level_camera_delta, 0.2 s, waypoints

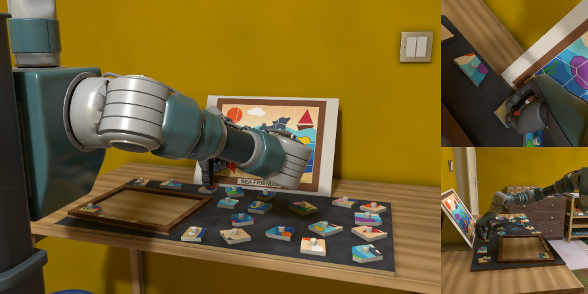R -45 396 1249, 1 100 -1, 5 1 100, 8, tips 15 32 125, 24 53 126, 6 57 125, -10 40 66, -21 39 60. Base. Camera 432, 0 23 97, 100 2 0

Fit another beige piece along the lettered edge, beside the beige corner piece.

R500499500500500500492t501512497i499499498m500495499r500500497l500500497 B500500500
